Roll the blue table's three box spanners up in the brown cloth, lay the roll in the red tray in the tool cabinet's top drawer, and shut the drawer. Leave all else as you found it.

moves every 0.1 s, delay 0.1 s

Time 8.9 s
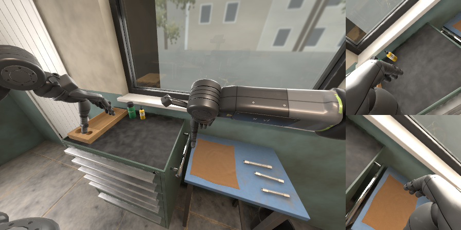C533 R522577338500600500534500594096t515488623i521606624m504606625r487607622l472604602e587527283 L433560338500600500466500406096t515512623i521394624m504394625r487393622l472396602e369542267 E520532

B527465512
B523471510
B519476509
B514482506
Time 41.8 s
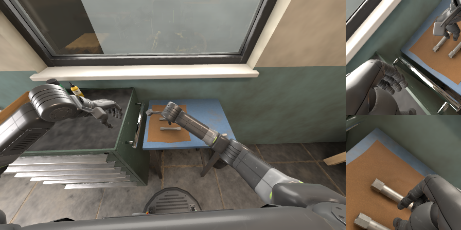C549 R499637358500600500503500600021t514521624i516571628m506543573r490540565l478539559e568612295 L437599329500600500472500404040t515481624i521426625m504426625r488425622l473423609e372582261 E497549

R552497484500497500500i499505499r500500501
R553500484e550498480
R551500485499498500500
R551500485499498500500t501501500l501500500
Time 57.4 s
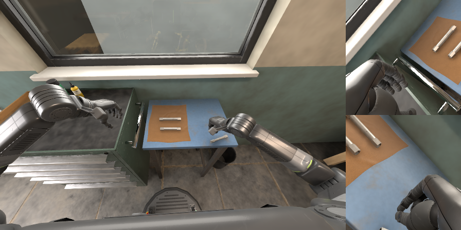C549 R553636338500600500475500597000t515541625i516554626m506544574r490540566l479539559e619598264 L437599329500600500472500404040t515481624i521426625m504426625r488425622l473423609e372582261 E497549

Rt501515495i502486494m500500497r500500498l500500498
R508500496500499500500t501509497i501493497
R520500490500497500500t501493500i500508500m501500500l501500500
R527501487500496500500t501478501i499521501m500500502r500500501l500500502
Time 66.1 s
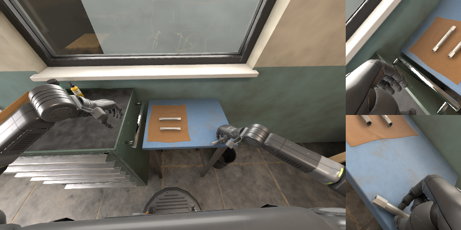C549 R566647333500600500459500591002t515534625i516559626m506543575r490540566l479539560e629586253 L437599329500600500472500404040t515481624i521426625m504426625r488425622l473423609e372582262 E497549

Rt502514495i503485494r500500497
R500500500t502516495i503484494m500500497l501500497
Rm500500497r500500497
Rm500500497r500500497l501501498
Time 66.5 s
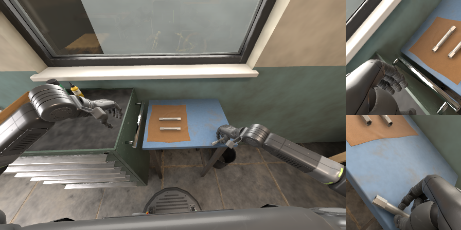C549 R567648332500600500459500591001t515535624i517557625m506544571r490540563l479539557e628586253 L437599329500600500472500404040t515481624i521426625m504426625r488425622l473423609e371582262 E497549

R499501500m500500497l500500498
Rm500500497r500500497l500500498
hold
Rm500500497r499500497l500501498
hold
R500500500m500500497r500501498l500501498
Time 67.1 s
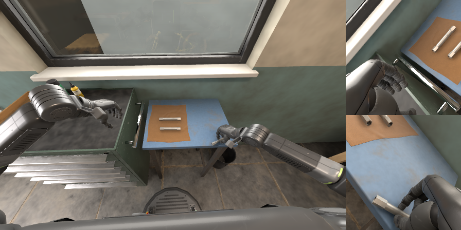C549 R566648333500600500459500591001t515535624i517557625m506544566r490540558l479540553e628586253 L437599329500600500472500404040t515481624i521426625m504426625r488425622l473423609e371582262 E497549

R499496501
R498491504
R488481514m500501499r499501499l500501499
R477473523500501500500
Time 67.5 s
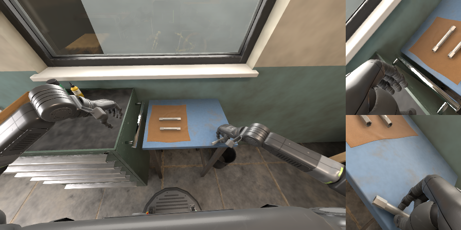C549 R566646333500600500459500591001t515535624i517557625m506544564r490541557l478541552e628586254 L437599329500600500472500404040t515481624i521426625m504426625r488425622l473423609e371582262 E497549

R465478524500504500500
R456488521500507500500r500502499
R451495517500509500500
R450497516500510500500
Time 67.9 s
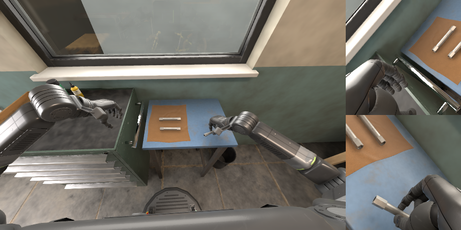C549 R550638343500600500466500594001t515535624i517557625m506545563r490543556l478542551e614602269 L437599329500600500472500404040t515481624i521426625m504426625r488425622l473423609e371582262 E497549

R451498515500510500500
R450498514500509500500
R451498514501509500500
R450499514501509500500
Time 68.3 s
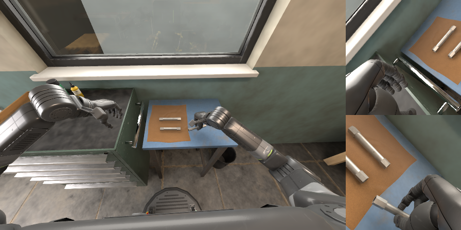C549 R529638349500600499479501598001t515535624i517557625m506545563r490543555l478542551e593612282 L437599329500600500472500404040t515481624i521426625m504426625r488425622l473423609e372582262 E497549

R451499514500509499500
R451498514500509500500
R451498515501510500500e449499522
R453500514501510500500
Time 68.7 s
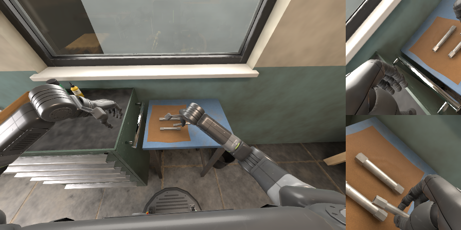C549 R511638355500600499491501600001t515535624i517557625m506545563r490543555l478542551e576614290 L437599329500600500472500404040t515481624i521426625m504426625r488425622l473423609e372582261 E497549

R463509511501507500500t503516494
R474520506500505500500
R488523503
R497519500
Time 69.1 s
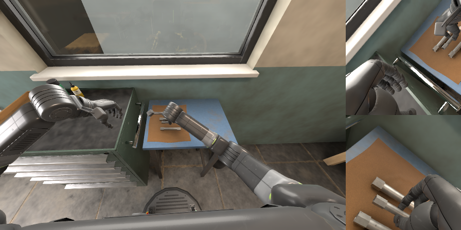C549 R494643360501600499503501600001t516535624i517558625m506545563r490543555l478542551e558614294 L437599329500600500472500404040t515481624i521426625m504426625r488425622l473423609e372582262 E497549

R502511499
R502503499
hold
hold
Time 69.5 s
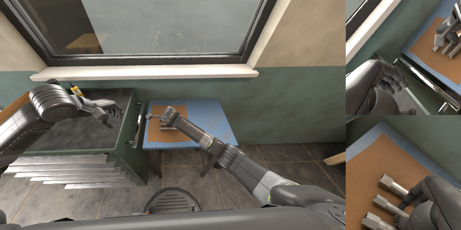C549 R494647360500600499503501600001t516535624i517558625m506545563r490543555l478542551e558615293 L437599329500600500472500404040t515481624i521426625m504426625r488425622l473423609e372582262 E497549

Rt501508497i501492497
R501497499t500501500i500499500
R501488499t500499500i500501500
R501478498t500499500i500501500
R501473494t500497500i500504500m500500501r500499501l500500501
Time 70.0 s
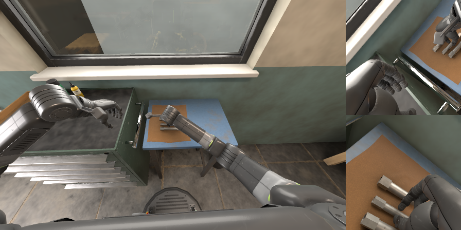C549 R494644360500600499503501600002t516534624i517558625m506545563r490543555l478542551e558615293 L437599329500600500472500404040t515481624i521426625m504426625r488425622l473423609e372582261 E497549

R501475489t500496500i499506500m500499505r500498504l501498503
R501484491m500499504l501497504
R501493496t499498500m500499507r500499506l500499504
Ri499501500m500500504r500499505l500499503
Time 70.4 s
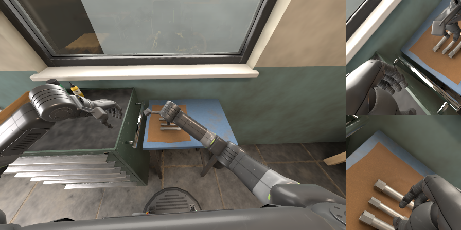C549 R494636357500600500503500600008t516530624i516564625m507544567r490541559l479539554e558614295 L437599329500600500472500404040t515481624i521426625m504426625r488425622l473423609e372582262 E497549

R501499500m500501504r500500504
Rm500500502r500500502l501500502
Rt500499500m500500502r500500502
Rm500500502l500500502
R502498499
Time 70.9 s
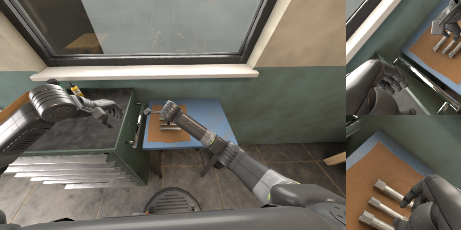C549 R494636357500600499503501600009t515530624i515564625m507544572r490540565l479539558e558613295 L437599329500600500472500404040t515481624i521426625m504426625r488425622l473423609e372582262 E497549

Rr500500501
hold
Rl501500501
hold
Rt500499501i500502501m499500502
Rt500490502i500512502m499500512r500500503l500500501
Rt500476502i501523502m498509532r499501525l501497513
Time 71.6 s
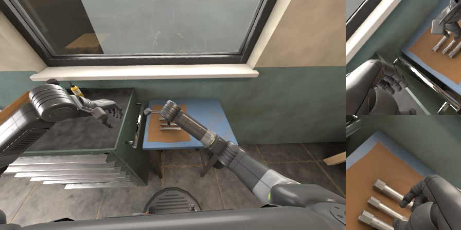C549 R494636357500600499503501600015t515526625i515569627m506543578r490540567l479539560e558613295 L437599329500600500472500404040t515481624i521426625m504426625r488425622l473423609e372582262 E497549

Rt500468500i504532499m498538546r496527550l499509537
Rt500470497i502527497m497559536r496553549l493541546
Ri505517497m500550516r498562526l491562527
Rr501534505l495550504
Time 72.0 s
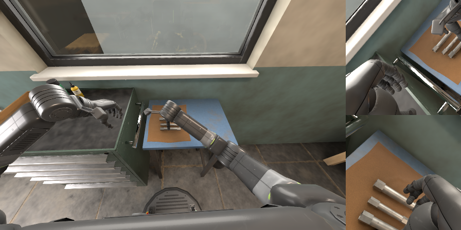C549 R494636357500600499503501600088t515493625i518602625m503590626r486578622l475564608e558613295 L437599329500600500472500404040t515481624i521426625m504426625r488425622l473423609e372582262 E497549

Rt500497499m501509499r501516498l499526493
Rr501507498l501510496
Rl500505498
hold
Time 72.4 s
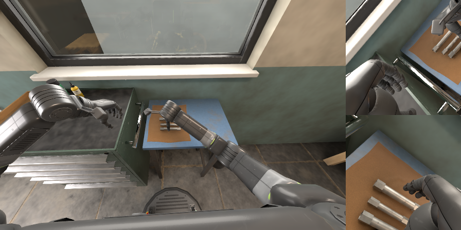C549 R494636357500600499503501600096t515488623i521604625m504606625r488605622l472603603e558613295 L437599329500600500472500404040t515481624i521426625m504426625r488425622l473423609e372582262 E497549

Rt500506501i500498500m500498500r500498500l500499500 L502499499
R505500496500498500500t500512502i500493501m500493500r500492500l500496502e509500500 L510505501
R511501491500495500500t500516501i500489500m500488500r500487500l500493504 L520512503500501500500
R518503487500493501500t500513500i500494499m500488500r500488500l500490504 L532520506500502500500
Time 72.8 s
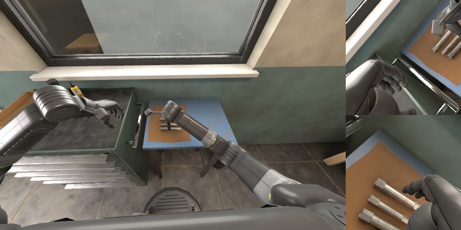C549 R495636356500600499501501600087t515497625i521596627m504601625r488600621l473599605e560613295 L439601329500600500471500404040t515481624i521426625m504426625r488425622l473423609e373583263 E497549

R522504483500491501500t500510500i500496498m500488500r500487500l500489503 L540525508500502500500
R524504481501490500500t500511500i500494499m500488500r500487500l500491502 L544528508500502500500
R523503481500489500500t500508500i500489500m500488500r500488500l500490501 L543528507500502500500
R523504481500489500500i500488500m500488500r500490500l500495500 L537533507
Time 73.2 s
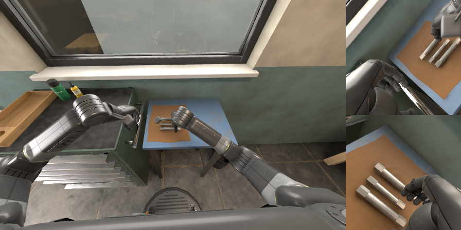C549 R504638349500600500488500599059t515512625i521587625m504585625r488583621l472586609e571615290 L455612332500600500468500405040t515481624i521426625m504426625r488425622l473423609e383593272 E497549

R523504481500489500500t500503500i500489500m500495500r500495500l500496500 L531539507501501500500
R523504481500490500500t500503500i500495500m500495500r500497500l500496500 L524545506
R522504481500490500500t500503500i500497500 L518546505
R519504484500491500500t500499500m499500500 L512541503
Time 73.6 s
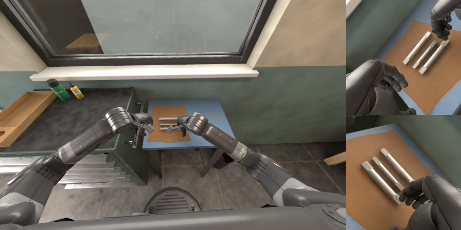C549 R513640342500600500473500596044t515516625i521576626m504576625r488576621l472579609e585616283 L467629336500600500467500406040t515481624i521426625m504426625r488425622l473423609e393603275 E497549

R514502488500493501500t500505499i500496499m500499499 L509531502
R508500493t500501500i500499500m500499500 L504517501
R503500497499499500500t500506499i500497500m500498500 L501506500500500500500
Rt500500501i500501500m500500501
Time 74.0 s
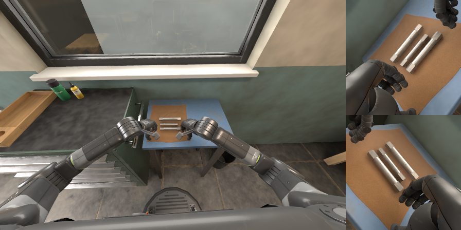C549 R518641337499600500465499593039t515520624i521573625m504574625r488575621l472577609e594614278 L470641337500600500467500406040t515481624i521426625m504426625r488425622l473423609e397609272 E497549

hold
Rt500498500i500502500
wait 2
R499499499
hold
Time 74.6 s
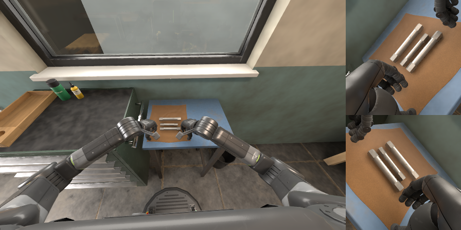C549 R518641337500600500465500594040t515519624i521574625m504575626r488575621l472577609e594614278 L470641337500600500467500406040t515481624i521426625m504426625r488425622l473423609e397609272 E497549

hold
hold
R500506499 L500505500
R501512499 L500512500
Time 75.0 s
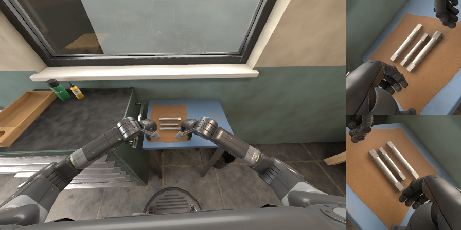C549 R518641337500600500465500594040t515519624i521574625m504575626r488575621l472577609e594614278 L470641337500600500467500406040t515481624i521426625m504426625r488425622l473423609e397609272 E497549

R501515498 L500515500
R500513499 L500514499
R500510499 L500510499
R500506500501500500500 L500506500
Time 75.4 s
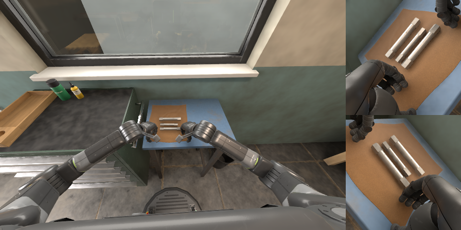C549 R518647337500600500465500593040t515519624i521574625m504574626r488575621l472577609e594615276 L470647337500600500467500406040t515481624i521426625m504426625r488425622l473423609e397611270 E497549

L500503500
R501503499m500501500
L500502500500500500500i500499500
hold
Rt500502500i500498500m500498500r499498500l500498500 Lt500498500i500502500m500502500r500503500l500502500
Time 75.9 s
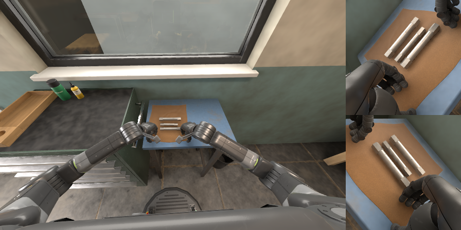C549 R518648338500600501465499593040t515519624i521574625m504574625r488575621l472577609e594616276 L470648338500600501467501406039t515481624i521427625m504426625r488425622l473423609e397611270 E497549

R500503499t500504500i500496500m500496500r499495500l500496500 L501503499t500496500i500504500m500504500r500505500l500505500
R499503499i500496500m500496500r500495500l500496500 Lm500504500r500505500
Rt500504500i500496500m500496500r500495500l500496500 L501504499t500496500i500504500m500505500r500505500l500505500
R499503500t501504500i500495500m500496500r500495500l500495500 L501504500i500504500m500505500r500505500l500505500
Rt501505500m500496500r500495500l500495500 L501504500t501496500i500504500m500505500r500505500l500505500
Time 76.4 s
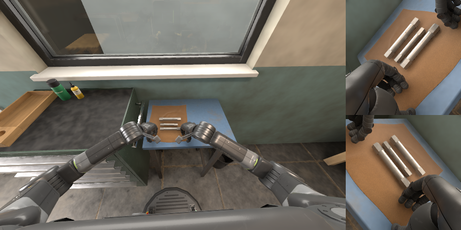C549 R518648337500600501465499593035t514520624i521571625m504570625r487569621l472572609e594616276 L470648338500600501467501406034t514480624i521431625m504431625r488432622l472429609e397611270 E497549

R499504500i500495500m500495500r500495500l500495500 Lt501495500i500504500m500505500r500505500l500505500
R499504500t501505500i500495500m500495500r500495500l500494500 Li500504500m500505500r500505500l500505500
Rt501506500i500494500m500495500r500495500l500494500 L501505499t501494500i500505500m500505500r500505500l500505500
R499504500t501506500i500494500m500495500r500495500l500494500 L501504500t501494500i500505500m500505500r500505500l500505500
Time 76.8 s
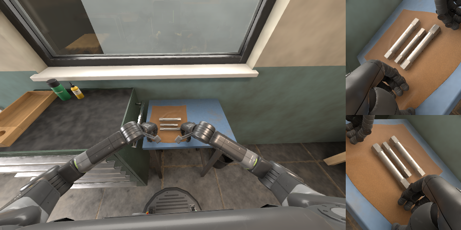C549 R517648338500600501465499593029t514521624i521567626m504564625r487563621l472566609e593616276 L471648338500600501467501406028t514478624i521434625m504436625r488438622l472435609e398611270 E497549

Rt501507500i500493500m500495500r500495500l500494500 Lt501493500i500505500m500505500r500505500l500505500
R499504499t501507500i500493500m500495500r500495500l500494500 L501505500t502493500i500505500m500505500r500505500l500505500
R499504499t501508499i500492499m500495500r500495500l501494500 Lt501492500i500506500m500505500r500505500l500506500
Rt501507500i500491499m500495500r500495500l501494500 L501504500t502491500i500506500m500506500r500506500l500506500
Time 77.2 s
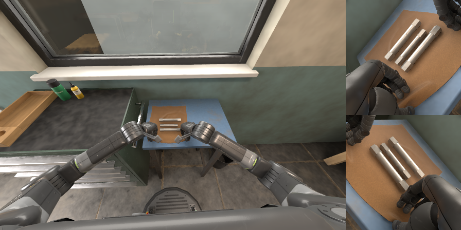C549 R517647338499600501465498594015t514528625i521561626m504557625r487556622l472557610e593616276 L471648338500600501467501406019t513475625i521440626m504443626r488445622l472442609e398611271 E497549

R500504499t500506500i500492499m500495500r500495500l500494500 Lt502490499i500506499m500506499r500506500l500506500
R500504499t500505500i500496500m500495500r500495500l500495500 L501504500t502488499i500507500m500506500r500506500l501506500
Rt500507500i500500499m500495500r500495500 Lt502489499i500506500m500506500
R500504500t501507500m500495500 Lt502489499i500506499
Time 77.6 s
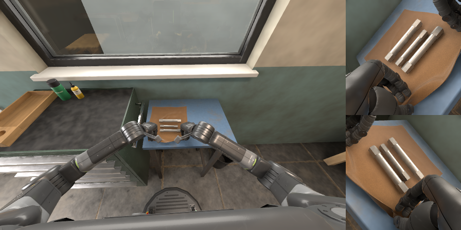C549 R516647338499600501465499593004t514533625i521554626m504552625r487551622l472551610e593616276 L471647337500600500467500406008t513471625i521446626m504449625r487451622l472449610e398611271 E497549

Rt501508499 L501503501t501491499i500505498
R500505501t501510499 Lt501491499
Rt501510499m500499500 Lt501492499i500501500
Rt501510499 Lt502488496i500505498m500504498
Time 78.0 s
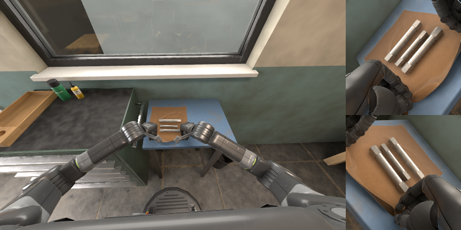C549 R516647337500600501464499593000t514537626i521555625m504547626r487547622l472549610e592616277 L472647338500600501467501406000t514465626i521450625m504452626r487453622l473451609e398611271 E497549

Rt501509497i500498500m500498499 L500504501t503481493i499509496m501506497
Rt502516495i500493499m500496498 Lt503477491i499511495m501507496
Rt503522492i499490497m501494497
Rt502521492 Li498510496
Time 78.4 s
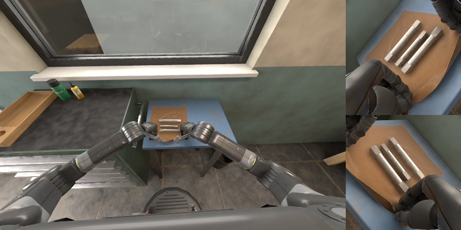C549 R516647338500600501464499593000t515542625i521553625m504547626r487547622l472549610e592616277 L472647338500600501467501406000t514464625i522451625m504452626r487453622l473451609e398611271 E497549

Ri499492497 Lt503478492
R500504500
hold
Lm501506497
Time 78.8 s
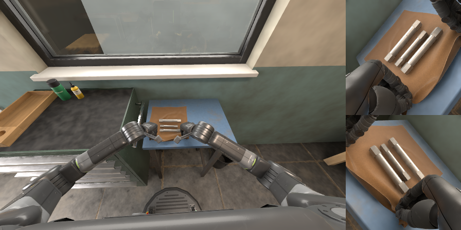C549 R516647338500600501464499593000t515545625i520553626m505546625r487547622l472549610e592616276 L472647337500600501467501406000t514463625i520451625m504452626r487453622l473451609e398611271 E497549

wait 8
R501501502499500499500 L500500502
R501496504 L499496504
R500491506 L499491506
R500487506 L500487507499500500500
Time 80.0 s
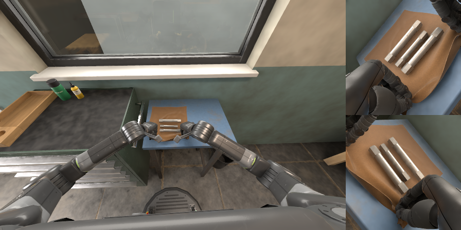C549 R516647338500600500464500593000t515546624i521554626m505546625r487547622l472549610e592616277 L472647338500600500467500406000t514463625i520451625m504452626r487453622l473451609e399611271 E497549

R500486506499499500500 L501485506
R500487505 L500487504
R500492503 L499492502
R500496500
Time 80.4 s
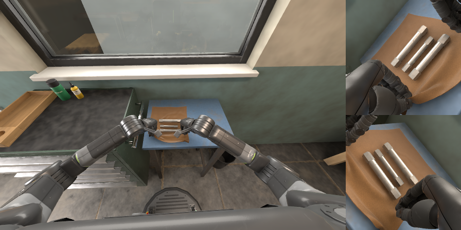C549 R516642340500600499464501593000t515547624i521555626m505545625r487547622l472549610e591614280 L472642340500600499467499406000t514463625i520451625m504452626r487453622l473451609e399609274 E497549

Rt500498500i500498499m499505500r500504500l500504500 L500499500
hold
Rt500500499i500497499
Ri500496499
